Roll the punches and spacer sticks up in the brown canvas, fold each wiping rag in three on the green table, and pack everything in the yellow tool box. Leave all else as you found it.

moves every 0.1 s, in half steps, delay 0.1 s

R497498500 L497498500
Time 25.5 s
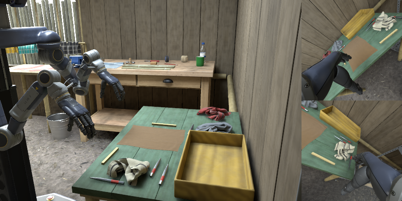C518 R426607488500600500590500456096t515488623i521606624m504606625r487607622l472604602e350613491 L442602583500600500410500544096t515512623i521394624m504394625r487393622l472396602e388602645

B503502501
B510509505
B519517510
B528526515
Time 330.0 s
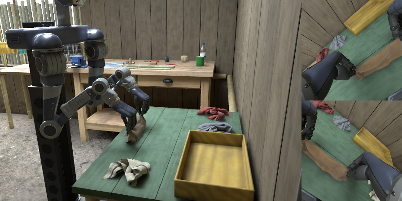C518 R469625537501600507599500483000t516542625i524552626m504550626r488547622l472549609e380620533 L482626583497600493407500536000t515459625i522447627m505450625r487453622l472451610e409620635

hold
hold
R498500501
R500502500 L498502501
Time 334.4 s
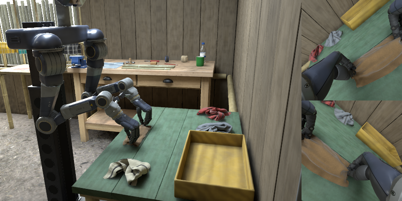C518 R472641536501600507599500483000t516542625i524552626m504550626r488547622l472549609e373618541 L485641583497600493407500536000t515459625i522447627m505450625r487453622l472451610e403619638

Rt502523490i496487495m501496497r500504500l500504501 Lt503477490i498515494m500503498r500496500l499496500
Rt500504497i498501499m500507499r499514502l499511501 Lt501496496i499500498m499492500r500489501l498488501
Rt499487499i498513499m500518501r499518501l499518501 Lt500513499i500490499m500485500r499478502l500480500
Rt500483499i499516499m500515500r500517499l500518500 Lt501517500i500485499m500487500r500484500
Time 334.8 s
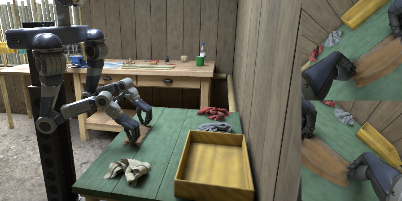C518 R472641536501600507599500483000t514541625i522553626m504554625r487555623l471556610e373618541 L485641583497600493407500536000t514459624i521445626m504446624r487446622l471444610e403619638

Rt501482500i499517498m500513500l501511499 Lt501518501i500485499m500488501r501492499l501491499
Rt500491500i500509499m500505499r501505499l501505499 Lt500508501i500492500r501497499l501495499
Rt500498500i500502500m500502500 Li500498500
Lt500499500
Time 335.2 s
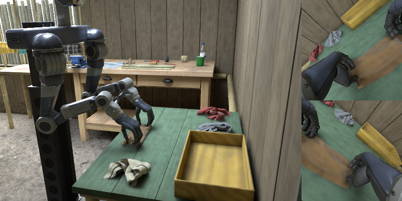C518 R472641536501600507599500483030t515524624i521570625m504569625r488568621l472570609e373618541 L485641583497600493407500536030t515476625i521430625m504432625r488432622l472429609e403619638

Li500501500
L498496501
R499496498
L498496501
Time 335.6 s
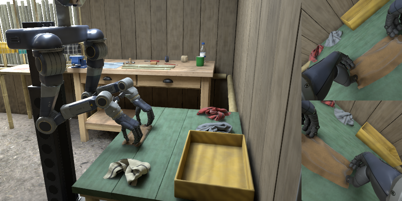C518 R472641536501600507599500483029t515525624i521569625m504569625r488568621l472570609e373618541 L485641583497600493407500536028t515475624i521431625m504432625r488432622l472429609e403619638

R497494500 L497496500
R497494500 L498494501
R497488500 L498488501
R496480498 L498480504
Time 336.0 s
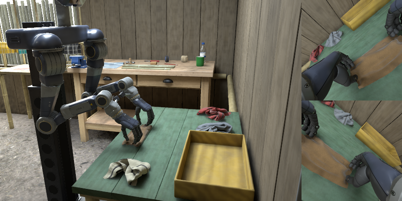C518 R472640535501600507599500483029t515525624i521569625m504569625r488568621l472570609e373618541 L485640583497600493407500536028t515475624i521431625m504432625r488432622l472429609e403619637

R493472495 L495472507500502500500
R490468495500498500500 L494468508502504499500
R485472498499490498500 L491472508500510497500
R480480499497480497500 L487480509500518497500
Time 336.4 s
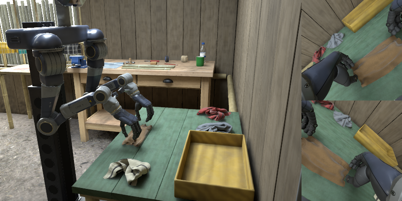C518 R470633534502600507599499486029t515525624i521569625m504569625r488568621l472570609e375618539 L484633584498600494408501540028t515475624i521431625m504432625r488432622l472429609e405619637

R476488500497474497500 L482488510502526496500
R474492501497470497500 L479492510502530496500
R477496501497470497500 L481494509502530496500
R480496501497474497500 L484496506500526497500
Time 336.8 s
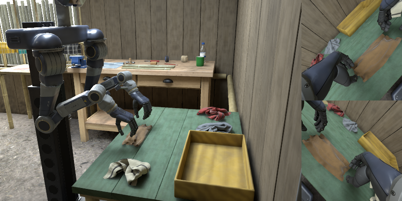C518 R465631534503600505600497508029t515525624i521569625m504569625r488568621l472570609e372617543 L481631586500600495419503558028t515475624i521431625m504432625r488432622l472429609e401618637

R484498500499482498500 L490498504500518497500
R490498501 L494498502
R496500501500498500500 L496500501500502500500
hold
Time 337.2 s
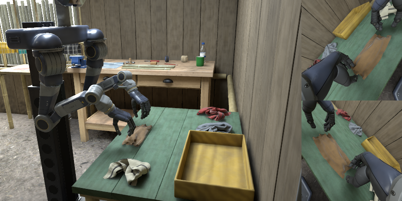C518 R463631535503600505599496516029t515525624i521569625m504569625r488568621l472570609e371617544 L479631587501600495424504565028t515475624i521431625m504432625r488432622l472429609e400618637

R499500498
hold
Rt500498500i500502500m500502500r500503500l501503500 Lt500498500i500502500m500502500r500501500l500502500
R498500501 Lt500496500
R498500501500502500500r500502500l500502500 L497500500500498500500t500499500i500501500
R500506506498510501500 L494506500500492500500
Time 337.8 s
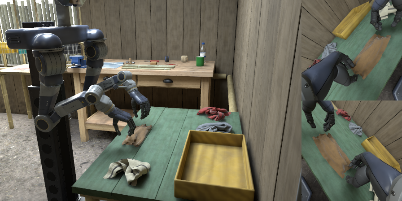C518 R463631534503600504599496516031t515524624i521570625m504570625r488570621l473573609e371617544 L479631587500600495424504565025t515473624i521433625m504433625r488432622l472430609e400618637

R501512510498518501500 L490514498500486500500
R501516513500524500500 L487518498501480502500
R499518514500528500500 L485522498501476502500
R499520514501526502500e480486523 L486522499500476500500
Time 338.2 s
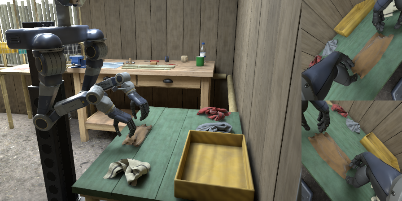C518 R464634536503600504600497504032t515523624i521570625m504571625r488571621l472573609e368615546 L478634587500600495418503557025t515473624i521433625m504433625r488432622l472431609e397617640

R499520511501522502500 L489522499500480500500
R500520506498516501500 L493522498501486502500
R500520503 L496520498
R498518501 L497520500500498500500
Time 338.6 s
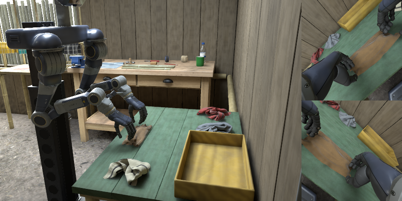C518 R464638538502600503599498487032t515523624i521571625m504571625r488571621l472573609e364613550 L476639586500600496410502544025t515473624i521433625m504433625r488432622l472431609e393615642

R497518500 L498520501
R497516500 L498516501
R500512500 L499512498
R500508500 L499508498
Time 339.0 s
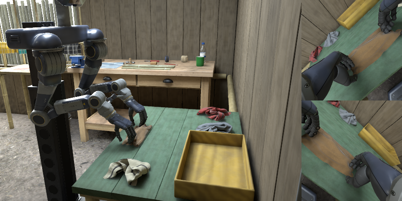C518 R464642538502600503599498487032t515523624i521571625m504571625r488571621l472573609e363612551 L475643586500600496410502543025t515473624i521433625m504433625r488432622l472431609e391614643

L500504500
hold
Lm500499500
L497500500
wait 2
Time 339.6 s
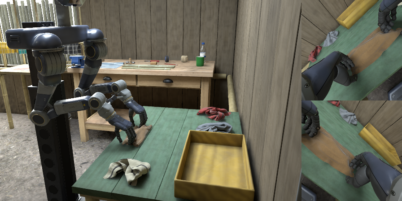C518 R464643538502600503599498487032t515523624i521571625m504571625r488571621l472573609e363611551 L475644586500600496410502543025t515473624i521433625m504433625r488432622l472431609e391614643

hold
hold
L500502500
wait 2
Rt500502500i500498500m500497500r500498500l500497500 Lt500497500i500502500m500502500r500504500l500502500
Rt500504500i500495500m500495500r500495500l500495500 Lt500495500i500504500m500504500r500506500l500505500
Rm500495500l500495500 Li500504500m500504500r500506500
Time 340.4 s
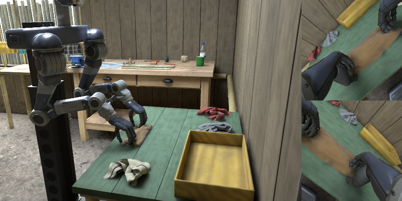C518 R464643538502600503599498487030t515524624i521570625m504569625r488570621l472571609e363611551 L475644586500600496410502543024t515473625i521434625m504434625r488434622l472432609e391614643

Rt500504500i500495500m500495500r500495500l500495500 Lt500495500i500505500m500505500r500506499l500505500
Ri500495500m500495500r500495500l500495500 Lt500495500i500505500m500505500r500506500l500505500
Rt500503500i500495500m500495500r500495500l500495500 Lt500495500i500505500m500505500r500506500
Rt500503500i500495500m500495500r500495500l501494500 Lt500494499i500505500m500505500r500505500l500505500
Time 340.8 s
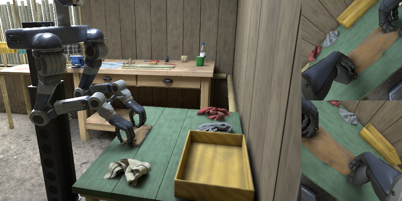C518 R464643538502600503599498487020t515528624i521563625m504563625r488563622l472565609e363611551 L475644586500600496410502543014t516469625i521440625m504440625r488442622l472438609e391614643

Rt500503500i500495500m500495500r500495500l501494500 Lt499493499i500505500m500505500r500506500l500505500
Rt500503500i500495500m500495500r500495500l500495500 Li500505500m500505500r500506500l500505500
Rt500504500i500495500m500495500r500495500l500495500 Lt500495500i500505500m500505500r500506500l500505500
Rt500504500i500495500m500495500r500495500l500495500 Lt500496500i500506500m500504500r500505500l501505500
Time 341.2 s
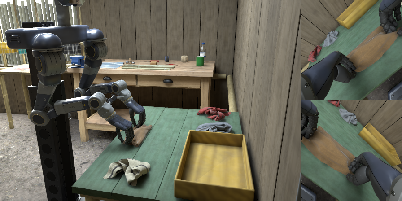C518 R464643538502600503599498487010t515532624i521557626m504557626r488557622l472558609e363611551 L476644586500600496410502543001t515462624i521445626m504447625r488449622l472444609e391614643

Rt500504500i500494500m500494500r500495500l500494500 Lt500496500i500506499m500504500l501505500
Rt500504500i500494499m500494499r500495500l500494500 Lt500494500i500506498m500505500l500505500
Rt500505500i500493498m500494499r500495500l500495500 Li500503499m500501500l500503500
Rt500506500i500494498m500496500r500495500 Lt501487495i499508497m500503498
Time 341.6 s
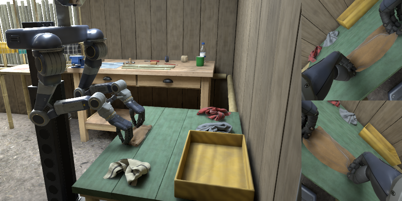C518 R464643538502600503599498487001t515535625i521552626m504550625r488551622l472551610e363611551 L476644586500600496410502543000t515462626i522449626m504450626r488453622l472450609e391614643

Rt500506500 Lt502478491i498513495m501506497
Rt500507499 Lt503474488i498516493m501507496
Rt500508499 Li498515494
Ri499499499
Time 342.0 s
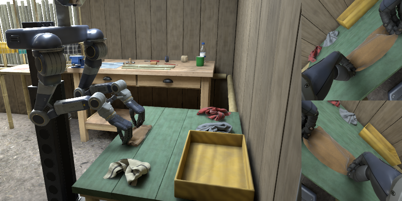C518 R464643538502600503599498487000t515538625i522551626m504547626r488547622l472549609e363612551 L476644586500600496410502543000t513460625i519448626m504450625r488453622l472451609e391614643

Rt501512496i499495498m500498498
Rt502520492i498490496m501495497
Rt503526488i498485494m501493496
Rt503524489
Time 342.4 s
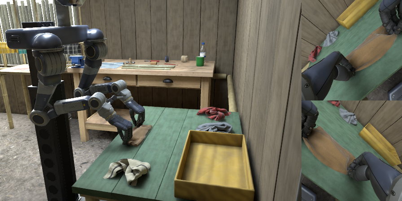C518 R464643538502600503599498487000t515541625i521553626m504545624r488547622l472549609e363611551 L475644586500600496410502543000t512460625i517449626m504451625r488453622l472451609e391614643

Rm500496498
R500500500
L500502500
R500502500
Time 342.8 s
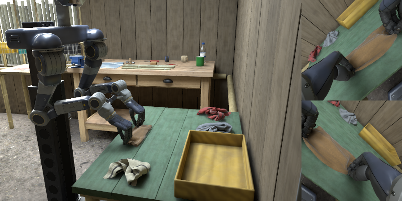C518 R464643538502600503599498487000t515542624i521554626m504544624r488547622l472549609e363612551 L476644586500600496410502543000t512460625i517449626m504451625r488453622l472451609e391614643

R502502499 L502502499
hold
hold
L501500502
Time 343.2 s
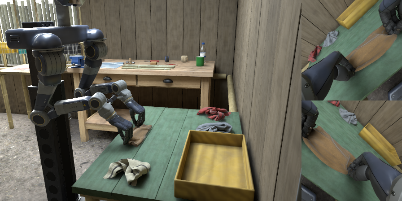C518 R464643538502600503599498487000t515542624i521554626m504544624r488547622l472549609e363612551 L476644586500600496410502543000t512460624i517449626m504451625r488453622l472451609e391614643

hold
R500500500 L502502499
hold
hold
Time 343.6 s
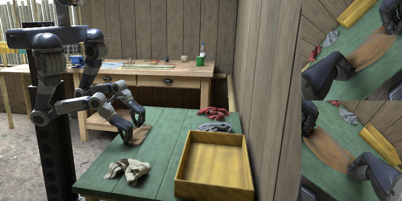C518 R464643538502600503599498487000t515542624i521554626m504544624r488547622l472549609e363612551 L476644586500600496410502543000t512460624i517449626m504451625r488453622l472451609e392614643

hold
hold
hold
hold
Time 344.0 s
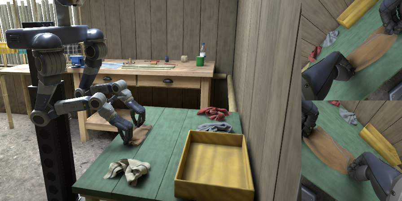C518 R464643538502600503599498487000t515542624i521554626m504544624r488547622l472549609e363612551 L476644586500600496410502543000t512460624i517449626m504451625r488453622l472451609e392614643

hold
R500502500
hold
hold
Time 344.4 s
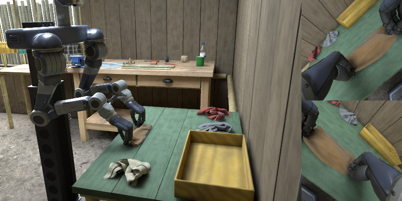C518 R464644538502600503599498487000t515542624i521554626m504544624r488547622l472549609e363612551 L476644586500600496410502543000t512460624i517449626m504451625r488453622l472451609e392614643

L500500500
R500498500 L500498500
R500494500 L500494500
R502488499 L502488499
